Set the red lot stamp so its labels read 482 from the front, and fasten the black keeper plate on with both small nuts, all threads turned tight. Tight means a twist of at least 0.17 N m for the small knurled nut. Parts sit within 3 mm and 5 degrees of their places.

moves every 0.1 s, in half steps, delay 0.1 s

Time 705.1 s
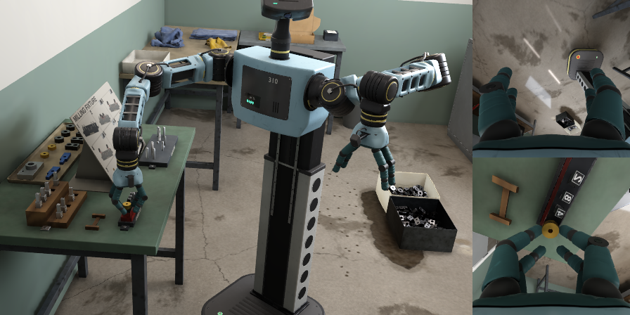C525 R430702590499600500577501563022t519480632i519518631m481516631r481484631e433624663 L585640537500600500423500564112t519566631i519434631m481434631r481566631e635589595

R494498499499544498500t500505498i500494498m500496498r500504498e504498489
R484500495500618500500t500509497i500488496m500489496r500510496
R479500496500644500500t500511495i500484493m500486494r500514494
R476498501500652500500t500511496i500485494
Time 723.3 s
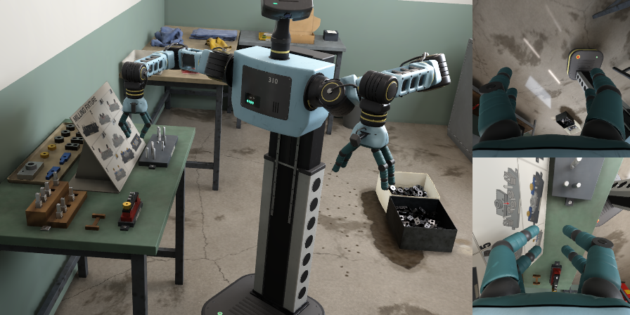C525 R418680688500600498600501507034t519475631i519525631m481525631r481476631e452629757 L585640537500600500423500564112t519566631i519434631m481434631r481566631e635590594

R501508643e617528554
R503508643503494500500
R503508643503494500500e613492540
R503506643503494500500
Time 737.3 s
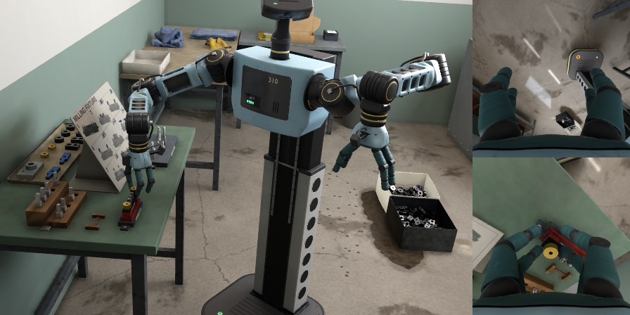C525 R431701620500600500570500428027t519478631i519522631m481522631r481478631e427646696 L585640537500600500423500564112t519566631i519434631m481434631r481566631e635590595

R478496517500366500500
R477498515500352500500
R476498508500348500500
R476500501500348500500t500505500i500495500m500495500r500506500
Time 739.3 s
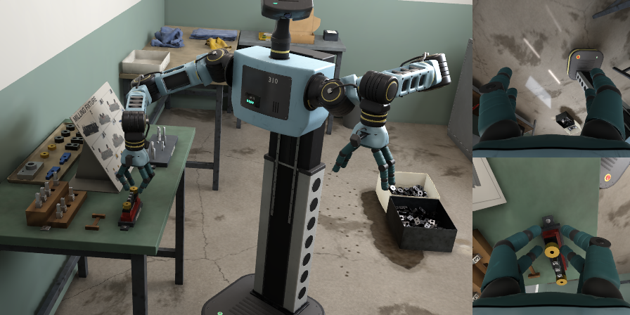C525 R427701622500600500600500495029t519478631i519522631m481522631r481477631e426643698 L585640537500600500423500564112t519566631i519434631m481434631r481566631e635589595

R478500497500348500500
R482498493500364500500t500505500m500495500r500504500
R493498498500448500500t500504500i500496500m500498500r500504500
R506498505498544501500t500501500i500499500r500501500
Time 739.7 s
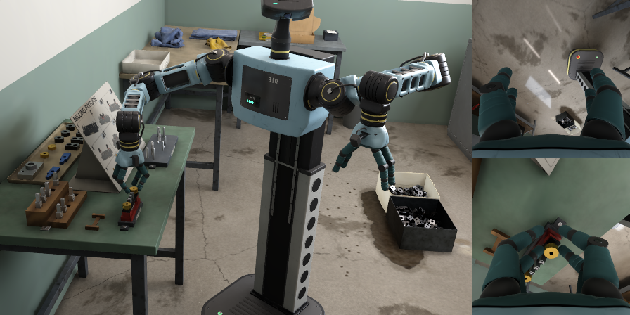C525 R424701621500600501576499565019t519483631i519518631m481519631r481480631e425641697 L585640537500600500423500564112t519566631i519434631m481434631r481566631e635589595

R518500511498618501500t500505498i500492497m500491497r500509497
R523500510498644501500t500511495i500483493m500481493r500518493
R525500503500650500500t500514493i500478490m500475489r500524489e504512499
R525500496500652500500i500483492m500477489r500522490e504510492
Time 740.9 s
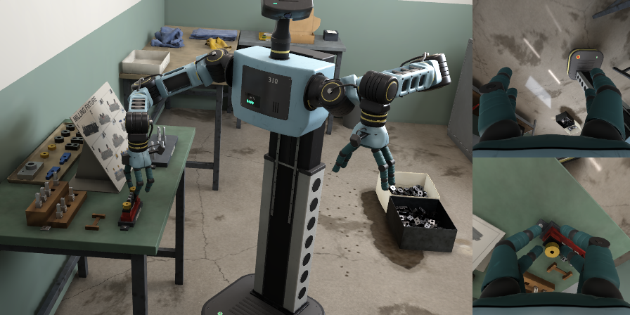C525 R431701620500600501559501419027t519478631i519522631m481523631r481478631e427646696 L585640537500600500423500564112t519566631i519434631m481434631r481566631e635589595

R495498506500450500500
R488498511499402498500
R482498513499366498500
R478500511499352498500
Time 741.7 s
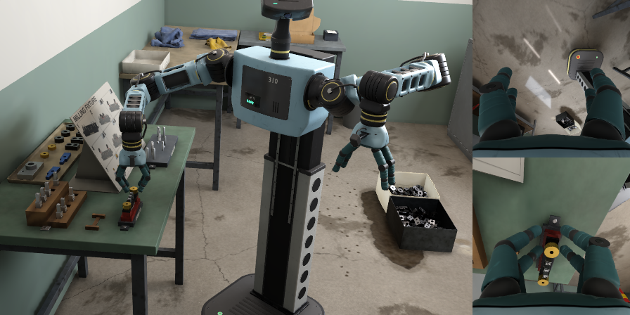C525 R425701621500600500592499539022t519481631i519519631m481520631r481481631e425642698 L585640537500600500423500564112t519566631i519434631m481434631r481566631e635589595

R493498498498448501500t500501500i500499500m500499500r500501500
R508500507498544501500t500505498i500492497m500491497r500509497
R517500512498616501500t500510496i500484493m500482493r500518493
R523500510500644500500t500514494i500478490m500475489r500524489
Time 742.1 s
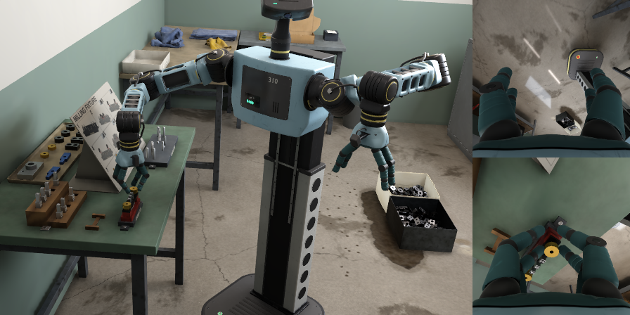C525 R426701621500600500596500529003t519489629i519508628m481518631r481483631e426642698 L585640537500600500423500564112t519566631i519434631m481434631r481566631e635589595

R524498505500650500500i500484492m500477489
R526498498500652500500t500505497i500492495m500478490r500521490e504510492
R524498495500652500500t500500499i500499499m500484493r500515493
R518498491500636500500t500492502i500510503m500495498r500504498
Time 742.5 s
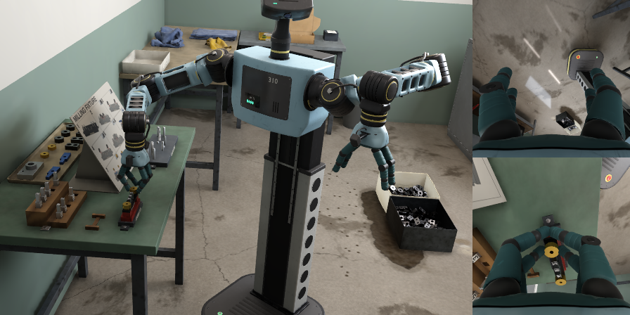C525 R430701621500600500583501444000t519491627i519504625m481518631r481483631e426644698 L585640537500600500423500564112t519566631i519434631m481434631r481566631e635589595

R508498497500552500500t500486504i500518505m500503500r500496500
R495498506500456500500i500517505m500504500r500495500
R484498512500384500500m500504500r500496500
R478500511499356498500
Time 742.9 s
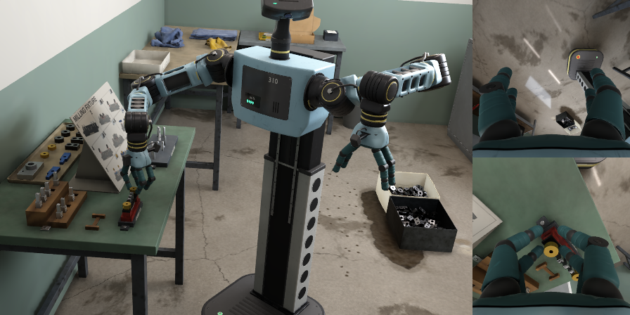C525 R429701621499600500588501453025t519479631i519520630m481521631r481478631e426644697 L585640537500600500423500564112t519566631i519434631m481434631r481566631e635589595

R475500507499350498500m500501500
R476500501500348500500t500505500i500496500m500496500r500504500
R476498495500348500500
R481498492500364500500t500505500m500496500
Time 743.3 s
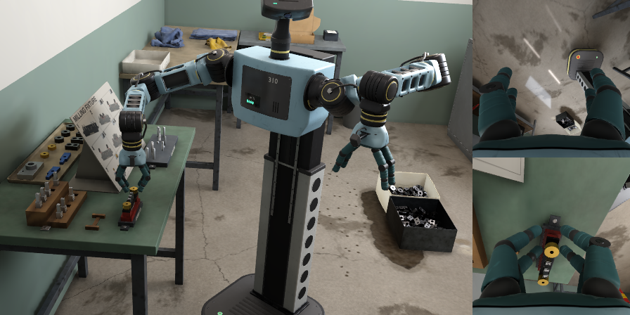C525 R425701621500600500587500549020t519482631i519519631m481520631r481480631e425642698 L585640537500600500423500564112t519566631i519434631m481434631r481566631e635589595

R492498499500448500500t500504500i500496500m500496500r500504500
R508500507500544500500t500501500i500500501m500498500r500501500
R517500512501618502500t500505498i500492498m500490497r500509497
R523500510500644503500t500510495i500484493m500481492r500518493
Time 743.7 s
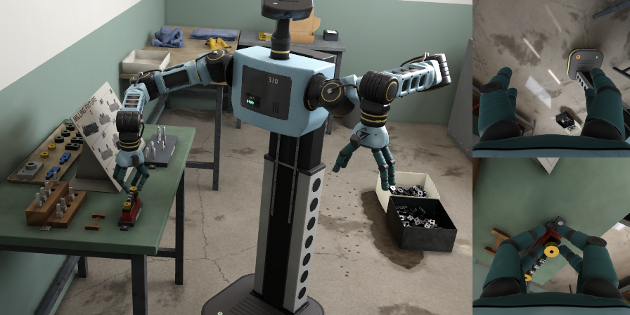C525 R426701621500600500596500529012t519486630i519514630m481518631r481482631e425642698 L585640537500600500423500564112t519566631i519434631m481434631r481566631e635589595

R524500505498650501500t500513494i500479490m500477490r500523490
R524500499498652501500i500485492m500478490r500521491
R524498495500652500500t500501500i500497498m500484494r500515494e506514491
R520498490500636500500t500492502i500509503m500495498r500504498e505510486
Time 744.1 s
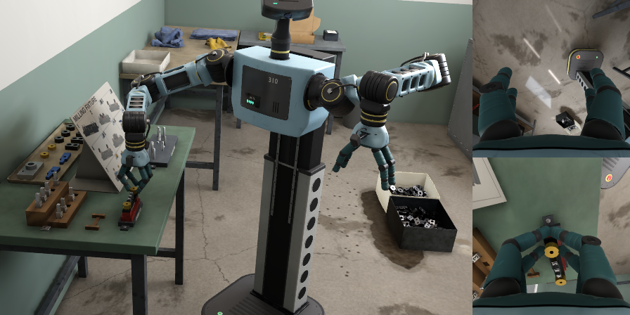C525 R429701621499600500588501453000t519493627i519505626m481518631r481483630e427645698 L585640537500600500423500564112t519566631i519434631m481434631r481566631e635589595

R508498497500552500500t500486504i500517505m500503500r500496500
R495498506499458498500i500516505m500504501r500495501
R482498513499384498500t500492502m500505500
R478500511499356498500
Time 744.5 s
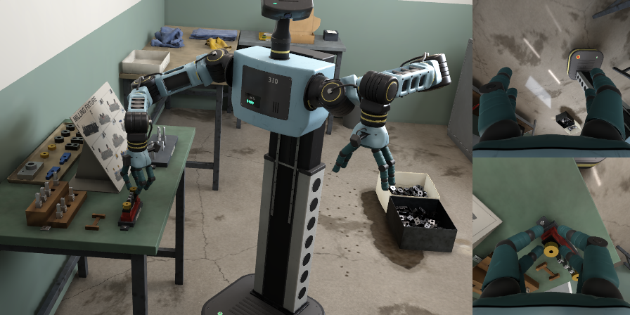C525 R429701621500600500593500463025t519479631i519520631m481522631r481478631e426644698 L585640537500600500423500564112t519566631i519434631m481434631r481566631e635589595

R475500507500350500500m500501500r500499500
R476500501500348500500t500505500i500495500m500495500r500506500
R476498495500348500500t500505500i500495500m500496500r500506500
R481498492500364500500t500505500i500495500m500495500
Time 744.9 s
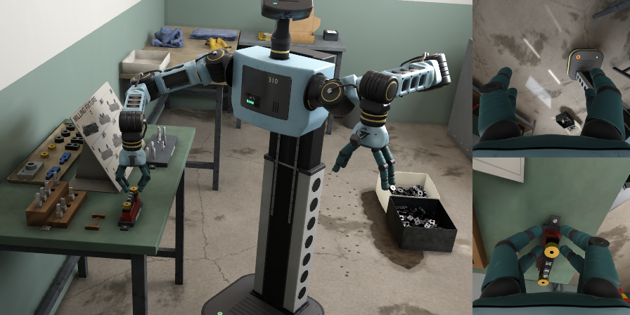C525 R425701621500600500592500539020t519482631i519518631m481520631r481481631e425642698 L585640537500600500423500564112t519566631i519434631m481434631r481566631e635589595

R493498498500448500500t500501500i500499500m500499500r500502500
R508500507500544500500t500504498i500493497m500491497r500509496
R518500511501616502500t500509496i500485494m500483494r500517493
R523500510500644503500t500512495i500480491m500478491r500523490
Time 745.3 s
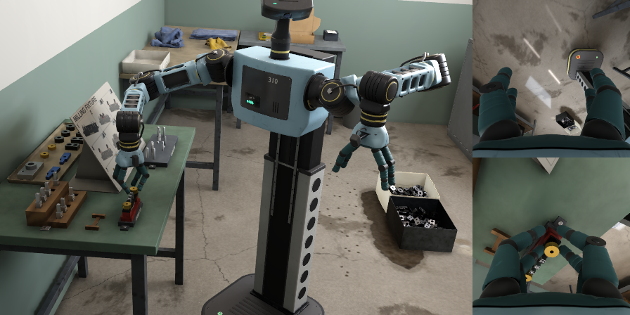C525 R425701621500600500592500539009t519487629i519512629m481519631r481482631e425642698 L585640537500600500423500564112t519566631i519434631m481434631r481566631e635589595

R526498505498650501500t500510495i500483492m500477490r500524489
R526498501498652501500t500506497i500490495m500478490r500523489
R524498495500652500500t500501500i500498499m500484494r500517493
R520498490500644500500t500492503i500509503m500495498r500505498e506512485
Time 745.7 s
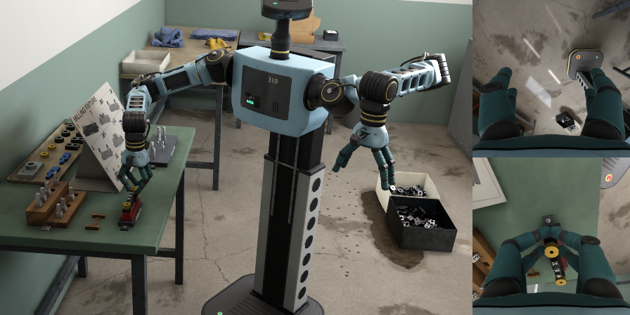C525 R429701621499600500588501453000t519492627i519504626m481518631r481483631e427645698 L585640537500600500423500564112t519566631i519434631m481434631r481566631e635589595

R514498492500602500500t500486504i500518505m500503500r500496500
R506498495499554498500m500504500r500495500
Rm500504500r500495500
Ri500506501r500497500
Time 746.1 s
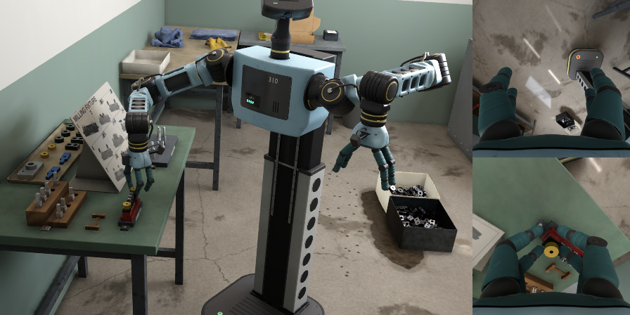C525 R431701620500600500559500419025t519479631i519519631m481521631r481479631e427646696 L585640537500600500423500564112t519566631i519434631m481434631r481566631e635589595

R500500503m500501500r500499500
R498500504500492500500
R494500509500450500500r500501500
R488500514500402500500
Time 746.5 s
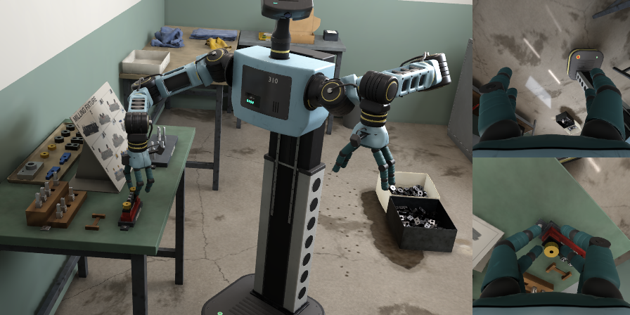C525 R431701620500600500565500424028t519478631i519522631m481523631r481477631e427646696 L585640537500600500423500564112t519566631i519434631m481434631r481566631e635589595

R482500513500366500500
R478500511500352500500
R476498505500350500500
R476498501500348500500t500505500i500495500m500496500r500505500
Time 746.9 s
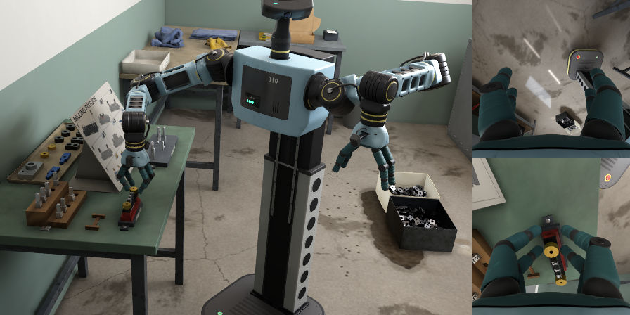C525 R427701622500600501600500506028t519478631i519522631m481523631r481478631e426643698 L585640537500600500423500564112t519566631i519434631m481434631r481566631e635589595

R476498495500348500500
R481498492500364500500t500505500m500496500r500505500
R493500498500448500500t500504500i500496500m500496500r500504500
R508500507498544501500t500503499i500496499m500495499r500505498
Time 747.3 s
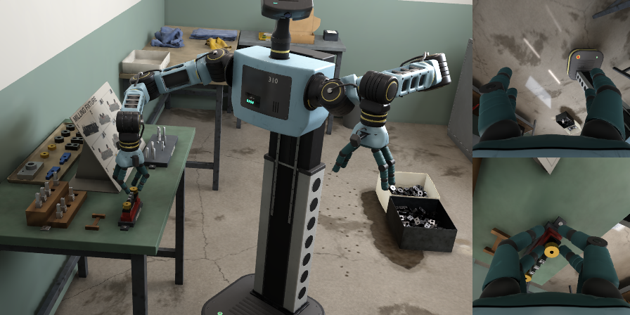C525 R424701620500600501578500562016t519484631i519517631m481520631r481482632e425641696 L585640537500600500423500564112t519566631i519434631m481434631r481566631e635589595

R518500511498616501500t500508496i500488495m500486495r500514494
R523500510498644501500t500512494i500481491m500478491r500522490
R525498506500650500500
R524498499500652500500t500505498i500490496m500480492e504512495
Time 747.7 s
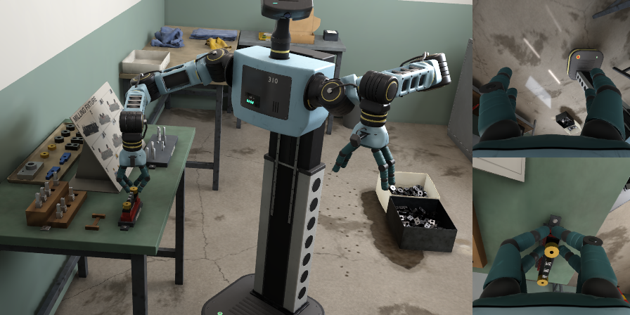C525 R428702622500600500599500485000t519492627i519504626m481518631r481483631e426643698 L585640537500600500423500564112t519566631i519434631m481434631r481566631e635589595

R524498495500652500500t500499500i500499499m500486494r500515494
R520498490500636500500t500492502i500509503m500496498r500504498
R508498497500552500500t500486504i500517505m500503500r500496500
R495498506499456498500i500516505m500504501r500495501
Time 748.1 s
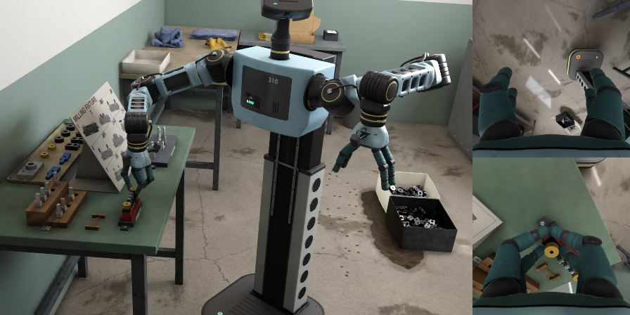C525 R430701620500600501573501432015t519483630i519514629m481519631r481480631e427646696 L585640537500600500423500564112t519566631i519434631m481434631r481566631e635590595

R484498512499384498500m500504501r500496500
R478500511499356498500
R475500507500350500500m500501500r500499500
R474500502500348500500t500505500i500495500m500494500r500505500
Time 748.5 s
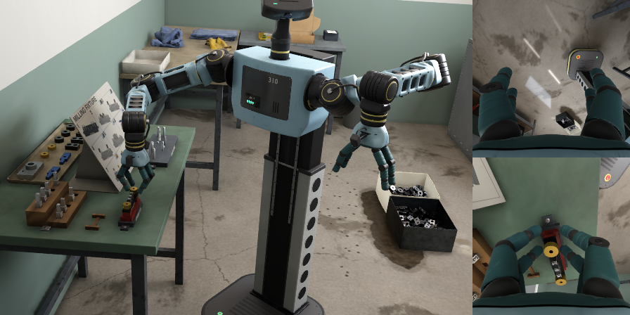C525 R427701621500600500600500495027t519478631i519521631m481522631r481478631e426643698 L585640537500600500423500564112t519566631i519434631m481434631r481566631e635590595

R476498495500348500500m500494500r500505500
R482498493500364500500t500505500r500505500
R493498498498448501500t500501500i500499500m500498499r500501500
R508500507498544501500t500504498i500493497m500491496r500508497
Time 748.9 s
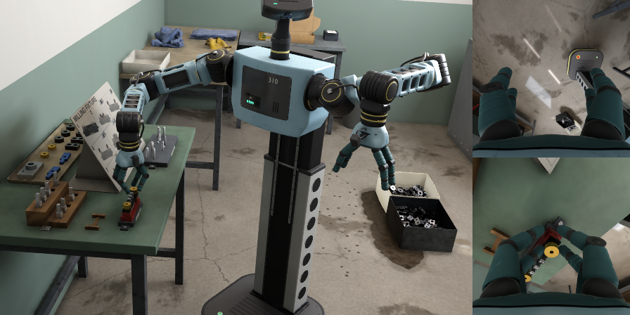C525 R424701620500600500578500562017t519483631i519516631m481519632r481481631e425641697 L585640537500600500423500564112t519566631i519434631m481434631r481566631e635590595

R518500511498618501500t500509496i500485494m500483493r500516494
R523500510500644500500t500513495i500480491m500477490r500522491
R524498505500650500500t500511495i500482491m500475489r500524489e504510499
R524498499500652500500i500489494m500476489r500523490e505510494
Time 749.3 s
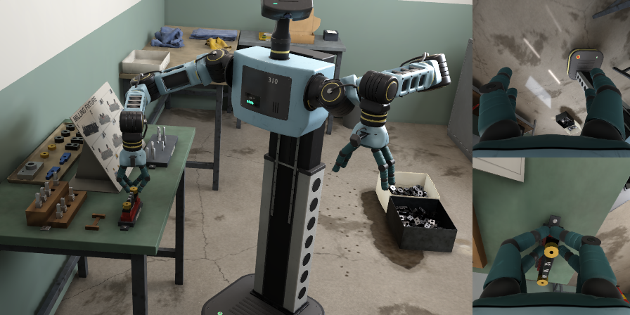C525 R427702622500600500600500497000t519492628i519503626m481517631r481483631e426643698 L585640537500600500423500564112t519566631i519434631m481434631r481566631e635590595

R522498493500652500500t500501499i500497498m500483493r500517493
R518498491500636500500t500493502i500509503m500495498r500505498
R508498497500552500500t500486504i500518505m500504500r500496500
R495498506500456500500i500518505m500505500r500495500
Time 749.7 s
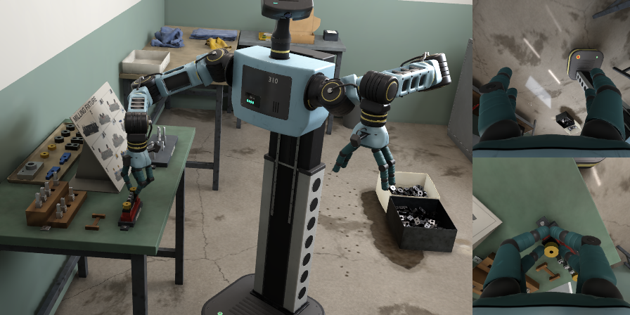C525 R431701620500600501573501432014t519483630i519513629m481519631r481480631e427645696 L585640537500600500423500564112t519566631i519434631m481434631r481566631e635589595

R482498513499384498500t500492502r500496500
R477500513499356498500i500506501
R478500507499350498500m500501500r500499500
R476500501500348500500t500505500i500495500m500496500r500504500
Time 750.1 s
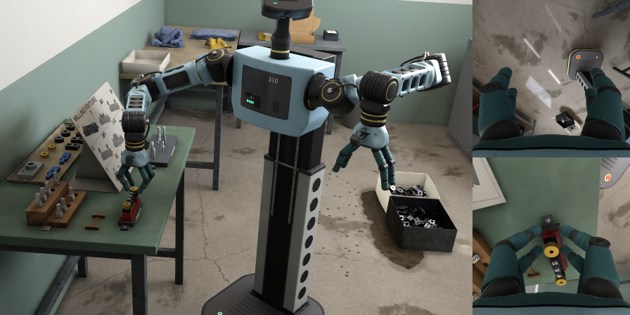C525 R427701622500600500600500495027t519478631i519522631m481523631r481477631e426643698 L585640537500600500423500564112t519566631i519434631m481434631r481566631e635589595

R478500494500348500500i500495500
R481498492500364500500t500505500m500496500r500504500
R493498498500448500500t500503500i500496500m500496500r500504500
R506498508498544501500t500502499i500497499m500497499r500503499
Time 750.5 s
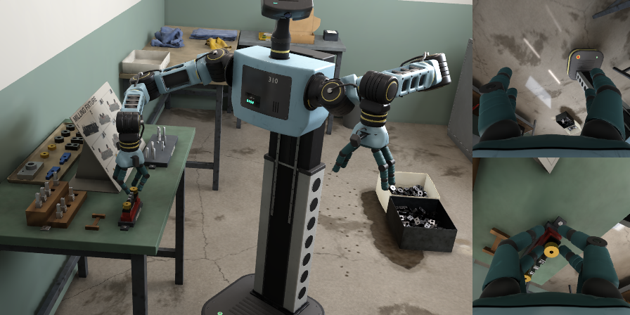C525 R424701620500600501578499562016t519484631i519516631m481520631r481481631e425641697 L585640537500600500423500564112t519566631i519434631m481434631r481566631e635589595

R517500512498618501500t500507497i500488496m500487496r500513496
R523500510498644501500t500513494i500480491m500478491r500521491
R525500503500650500500t500513494i500480490m500476489r500524489e503510498
R526498498500652500500i500487493r500522490
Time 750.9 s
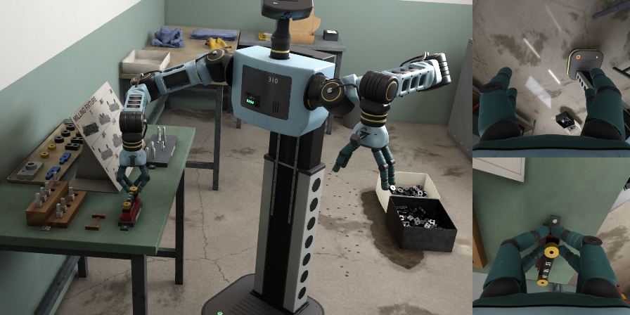C525 R428702621500600500599500485000t519492627i519504626m481517631r481483631e426643698 L585640537500600500423500564112t519566631i519434631m481434631r481566631e635589595

R522498493500652500500t500501499i500496498m500484493r500516493
R520498490500644500500t500492503i500509503m500495498r500504498
R513498490500602500500t500486504i500518505m500504500r500496500
R506498495500554500500t500487504i500518505m500504501r500495501
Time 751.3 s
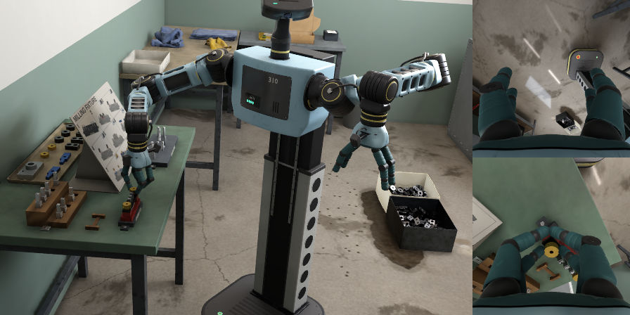C525 R431701620500600500562501422014t519483630i519513629m481519631r481480631e427646696 L585640537500600500423500564112t519566631i519434631m481434631r481566631e635589595

Ri500513503m500505501r500496501
Ri500506501m500503500
Rt500499500i500502500m500501500r500499500
R499500506499492498500
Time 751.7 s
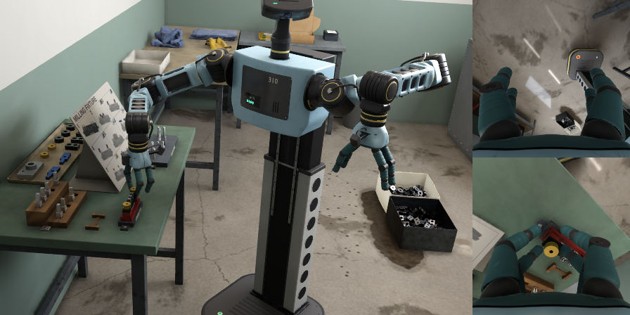C525 R431701620500600500559501419028t519478631i519522631m481522631r481478631e427646696 L585640537500600500423500564112t519566631i519434631m481434631r481566631e635589595

R494500509499450498500
R487500512500402500500
R482500513500366500500
R478500511500352500500
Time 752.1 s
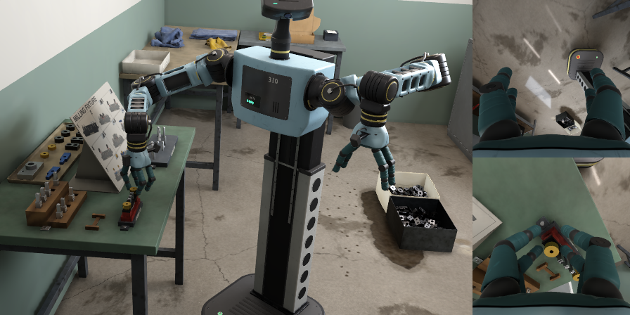C525 R429702621500600500588500453028t519478631i519522631m481522631r481478631e426644697 L585640537500600500423500564112t519566631i519434631m481434631r481566631e635589595

R476498505500350500500
R476498501500348500500t500506500i500495500m500495500r500505500
R476498495500350500500
R481498492500364500500m500495500r500505500
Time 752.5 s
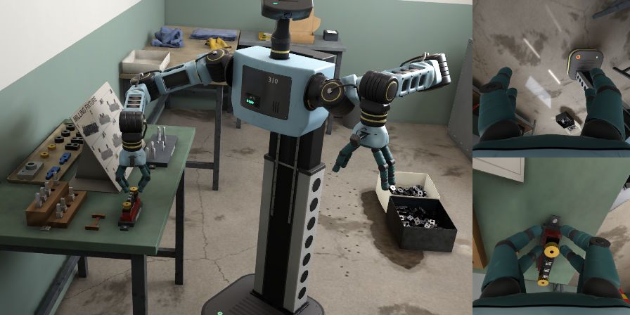C525 R425702621500600500587500549020t519483631i519518631m481520631r481481631e425642697 L585640537500600500423500564112t519566631i519434631m481434631r481566631e635589595

R493500498500448500500t500501500i500499500m500499500r500501500
R508500507500544500500t500505498i500493498m500491497r500508497
R517500512500616500500t500510496i500486495m500483494r500516494
R523500510498644501500t500513494i500481491m500478490r500521490
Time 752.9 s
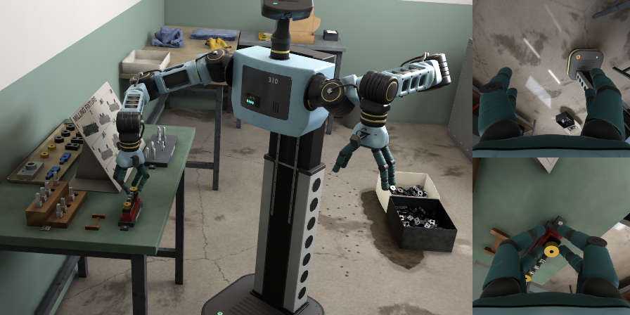C525 R426702621500600500596500529004t519490629i519510628m481518631r481482631e426642698 L585640537500600500423500564112t519566631i519434631m481434631r481566631e635589595

R524500505498650501500t500509496i500486493m500480491r500520491e503510500
R524498499500652500500t500503498i500493496m500481492r500519492
R524498495500652500500t500498501i500499500m500486495r500513495
R518498491500636500500t500491503i500509504m500496499r500503499
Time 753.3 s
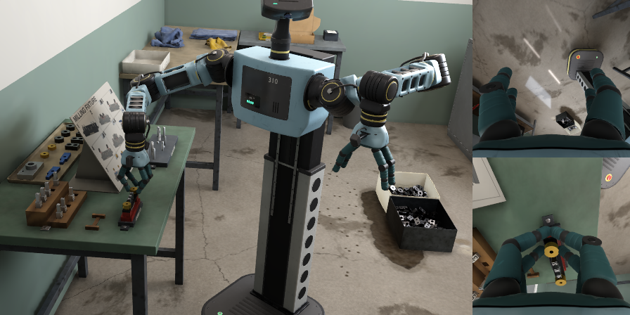C525 R429702621500600500589500453000t519492627i519505626m481518631r481483631e426644697 L585640537500600500423500564112t519566631i519434631m481434631r481566631e635590595

R509498498500552500500t500487504i500516505m500503500r500496500
R495498506500456500500t500488503i500516504m500504500r500495500
R484498512500384500500m500505500r500496500
R478500511499356498500m500503500r500498500
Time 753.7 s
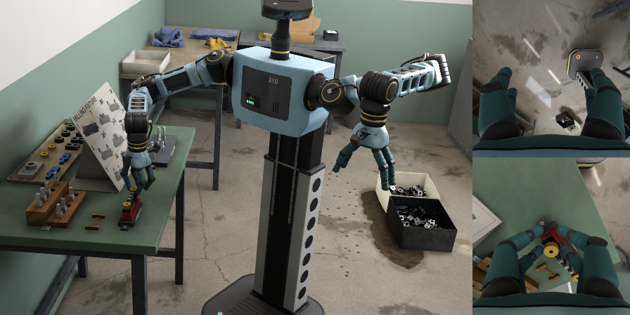C525 R429702621499600500588501453024t519479631i519520630m481521631r481478631e426644697 L585640537500600500423500564112t519566631i519434631m481434631r481566631e635590595

R475500507500350497500m500501500
R474500502500348500500t500505500i500496501m500495500r500505500
R476498495500348500500i500496500m500495500
R481498492500364500500t500505500i500496500m500495500
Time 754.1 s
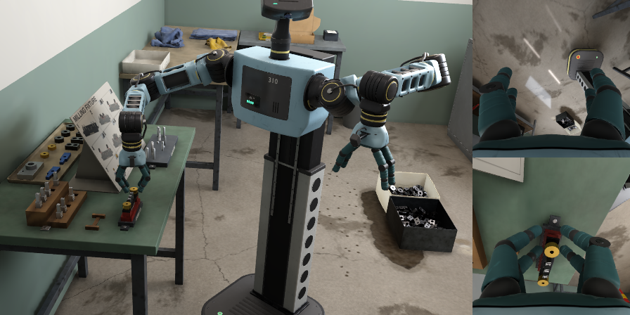C525 R425702621500600500587500549020t519483631i519519631m481520631r481481631e425642698 L585640537500600500423500564112t519566631i519434631m481434631r481566631e635590595

R493498498500448500500t500503500i500496500m500501500r500504500
R508500507498544501500t500505498i500493497m500491497r500508497
R517500512498618501500t500510496i500484494m500482493r500517494
R523500510500644500500t500514493i500479490m500475489r500523489e504510505
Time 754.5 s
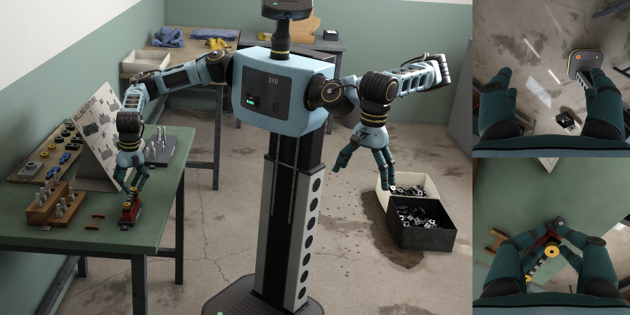C525 R425702621500600500592500539008t519488629i519512629m481519631r481482631e425642698 L585640537500600500423500564112t519566631i519434631m481434631r481566631e635590595

R525498506500650500500t500510496i500484493m500478491r500521491e504510499
R524498499500652500500t500504498i500492496m500479491r500520491e505512494
R524498495500652500500t500499500i500499499m500485494r500514494e507516490
R520498490500636500500t500491502i500510503m500496498r500503498
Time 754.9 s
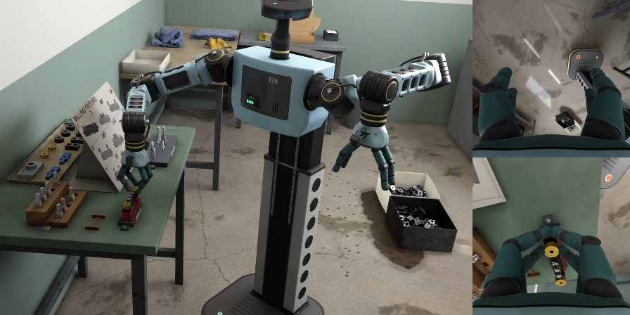C525 R430702621500600500583500444000t519492628i519505626m481518631r481483631e426644697 L585640537500600500423500564112t519566631i519434631m481434631r481566631e635589595

R509498498500552500500t500486503i500517505m500503500r500496500
R495498506500456500500t500487503i500517504m500504500r500495500
R482500513500384500500i500511503m500505501
R478500511499356498500t500497501
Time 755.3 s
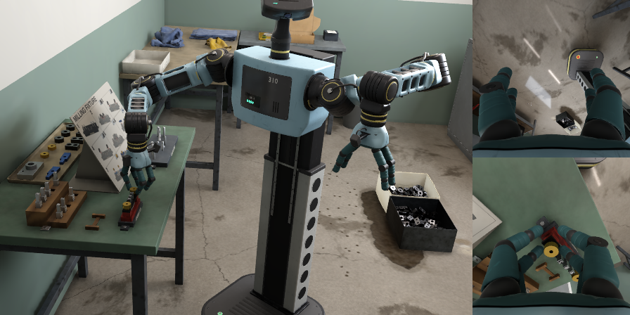C525 R429702621500600501588501453026t519478631i519520630m481521631r481478631e426644697 L585640537500600500423500564112t519566631i519434631m481434631r481566631e635589595

R476500505499350498500m500501501
R476500501500348500500t500504500i500496500m500495500r500504500
R476498495500348500500t500505500
R481498492500364500500t500505500i500495500m500494499
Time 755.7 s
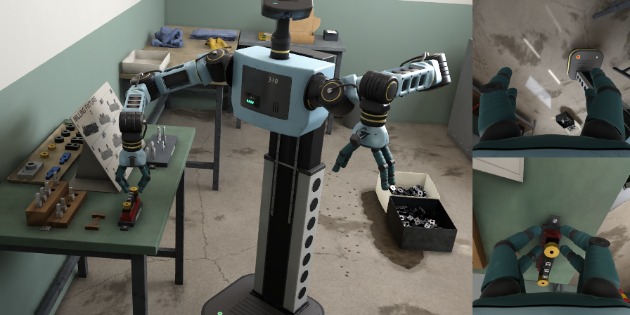C525 R425702621500600500592500539023t519481631i519519631m481520631r481480631e425642697 L585640537500600500423500564112t519566631i519434631m481434631r481566631e635589595

R493498498500448500500t500504500i500496500m500499499r500504500
R508500507498544501500t500501500i500499500m500498499r500501500
R517500512498618501500t500505498i500493497m500490496r500508497
R521500511500644500500t500510496i500484493m500480493r500517493
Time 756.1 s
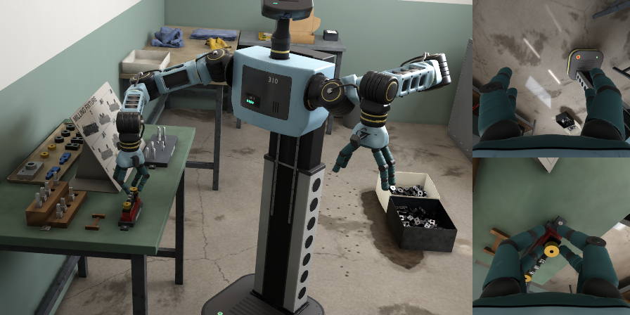C525 R426702621500600500596500529012t519485630i519514630m481519631r481482631e426642698 L585640537500600500423500564112t519566631i519434631m481434631r481566631e635589595

R524498505500650500500t500515493i500477488m500473488r500525488e503510498
R524498499500652500500i500481490
R524498495500652500500t500503498i500494497m500481492r500518492
R520498490500644500500t500493502i500508503m500494498r500506498
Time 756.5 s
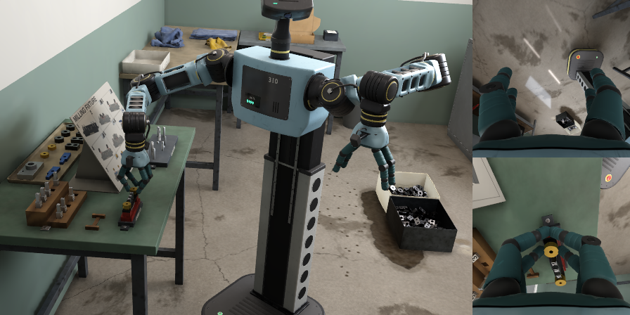C525 R430702621500600500583500444000t519492627i519504625m481517630r481482630e426644697 L585640537500600500423500564112t519566631i519434631m481434631r481566631e635589595

R512498493500602500500t500486504i500518506m500504501r500497501
R508498497500554500500t500486504i500518506m500505501r500496501
Rm500505500r500496500
Rt500497501i500506501r500497500
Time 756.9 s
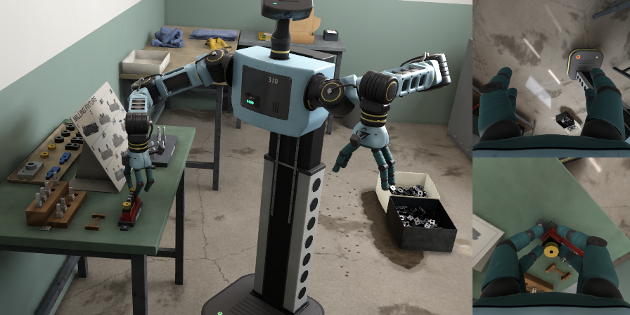C525 R431702620500600501559501419025t519478631i519520631m481521631r481479631e427646696 L585640537500600500423500564112t519566631i519434631m481434631r481566631e635589595

Rm500501500r500499500
R498500504500492500500
R493500508500450500500
R487500512500402500500
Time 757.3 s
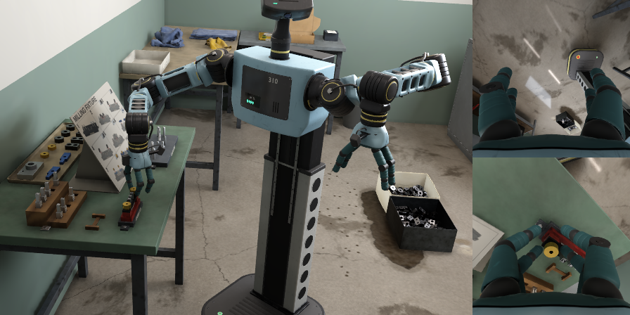C525 R431702620500600501570501429028t519478631i519522631m481523631r481478631e427646696 L585640537500600500423500564112t519566631i519434631m481434631r481566631e635589595

R481498515499366498500
R477498513499352498500
R475498507499350498500
R476500501500350500500t500506500i500495500m500495500r500505500
